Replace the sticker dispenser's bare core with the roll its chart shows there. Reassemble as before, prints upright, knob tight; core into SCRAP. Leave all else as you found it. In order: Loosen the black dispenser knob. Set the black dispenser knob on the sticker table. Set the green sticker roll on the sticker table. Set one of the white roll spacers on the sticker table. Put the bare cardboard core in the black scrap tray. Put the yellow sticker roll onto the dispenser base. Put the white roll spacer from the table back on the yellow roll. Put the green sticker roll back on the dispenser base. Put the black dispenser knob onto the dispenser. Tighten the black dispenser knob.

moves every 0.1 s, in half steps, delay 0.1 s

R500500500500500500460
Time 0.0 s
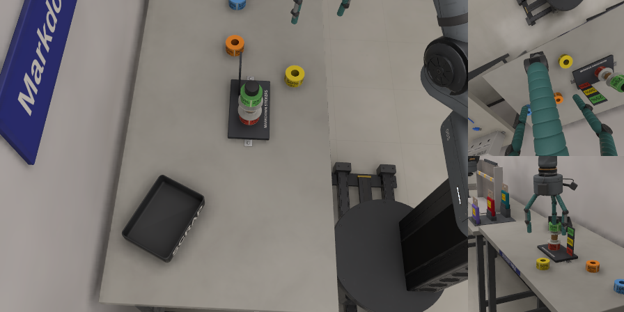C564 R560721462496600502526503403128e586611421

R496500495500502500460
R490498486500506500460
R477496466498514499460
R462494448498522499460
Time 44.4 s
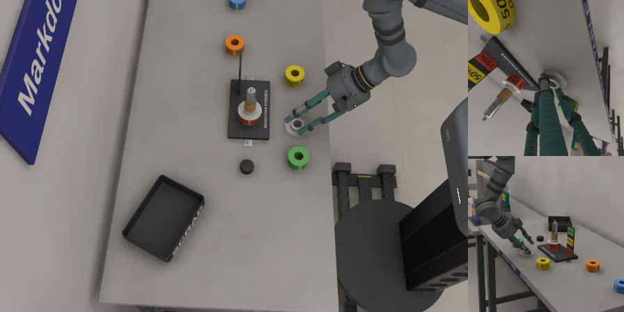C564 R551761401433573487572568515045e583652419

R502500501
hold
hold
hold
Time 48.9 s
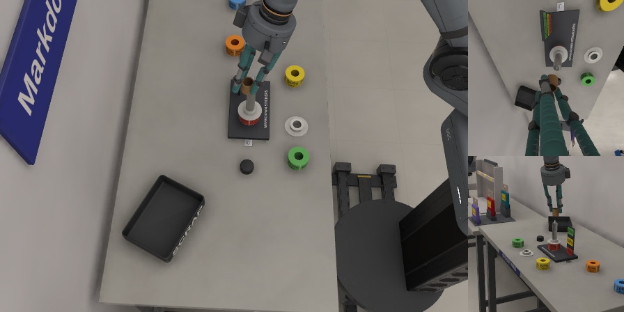C564 R514719399474595481576533557034e570607398

R437500413500496500500
R439502414500496500500
R441504415
R442508413499498502500
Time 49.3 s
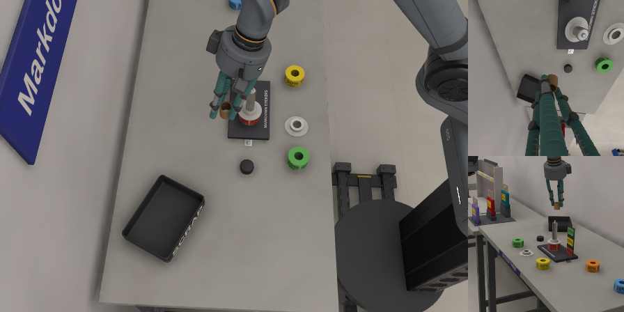C564 R501719380475595480574532559034e562608386

R441510415499496502500
R441514415
R441518415499496502500
R442522416
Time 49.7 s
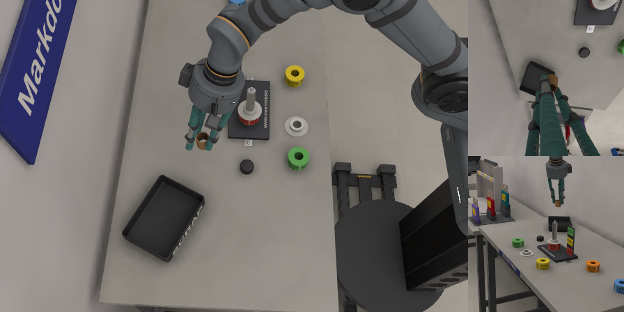C564 R487722359476595479573532561034e549614370

R444530417501496503500
R446538421501496503500
R449550427499496502500
R454562435499494502500
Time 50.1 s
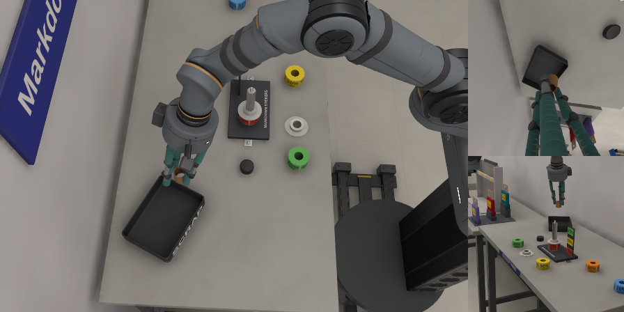C564 R475730342477595478571532563034e540625359

R466572452
R478572472501496503500
R489556488
R498536499
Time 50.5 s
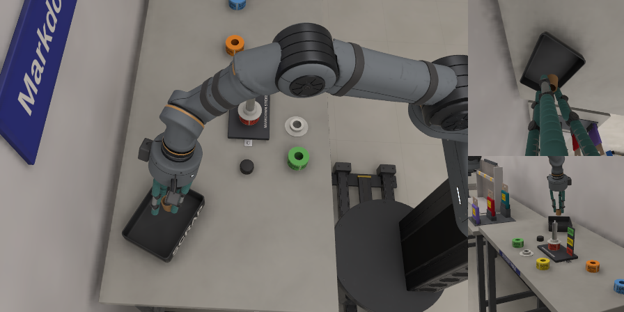C564 R470744334477595478568532566034e534636354

R501516503
hold
hold
hold
R500510500
